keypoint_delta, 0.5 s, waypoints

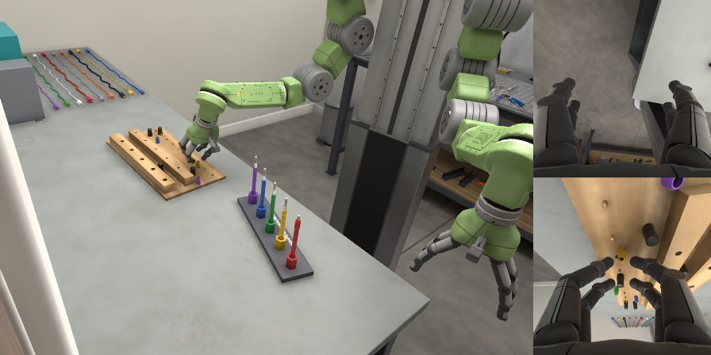R -173 618 1067, -25 91 34, -80 0 -60, 22, tips 18 -19 147, 18 19 146, -18 19 146, -18 -19 146. L 379 492 469, 0 100 0, -76 0 65, 126, tips 18 74 147, 18 -74 147, -18 -74 147, -18 74 147. Base. Camera 670, 4 54 84, 100 -8 0

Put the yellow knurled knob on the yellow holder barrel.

R499516500489500492512500509t500508500i500493500m500494500r500507500 L500500500 B500500500
